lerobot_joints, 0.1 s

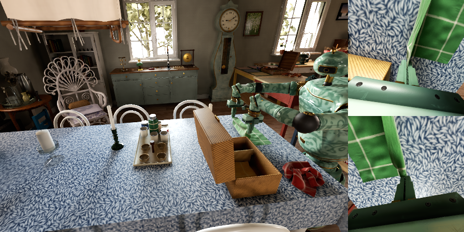R joints 99 27 -75 81 123 -123 -10, 610 -147 107, 3 0 -100, 96 27 3, 1. L joints 112 28 -94 97 127 -106 28, 546 102 110, 3 0 -100, -96 -26 -3, 2. Torso joints 182. Base. Camera 857 1073 683, 16 -88 -44, -99 -17 -3
{"right_j1.pos": 99.0, "right_j2.pos": 26.7, "right_j3.pos": -75.4, "right_j4.pos": 81.3, "right_j5.pos": 123.2, "right_j6.pos": -123.0, "right_j7.pos": -10.0, "right_grip.pos": 1, "left_j1.pos": 111.9, "left_j2.pos": 27.7, "left_j3.pos": -93.6, "left_j4.pos": 97.0, "left_j5.pos": 126.7, "left_j6.pos": -106.3, "left_j7.pos": 28.2, "left_grip.pos": 2, "t1.pos": 181.6, "forward.pos": 0.0, "left.pos": 0.0, "turn_left.pos": 0.0}

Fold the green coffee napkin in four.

{"right_j1.pos": 98.6, "right_j2.pos": 29.6, "right_j3.pos": -75.1, "right_j4.pos": 86.7, "right_j5.pos": 122.5, "right_j6.pos": -121.8, "right_j7.pos": -8.3, "right_grip.pos": 0, "left_j1.pos": 113.0, "left_j2.pos": 27.9, "left_j3.pos": -94.3, "left_j4.pos": 100.9, "left_j5.pos": 125.9, "left_j6.pos": -105.7, "left_j7.pos": 31.6, "left_grip.pos": 2, "t1.pos": 181.6, "forward.pos": 0.0, "left.pos": 0.1, "turn_left.pos": 0.0}
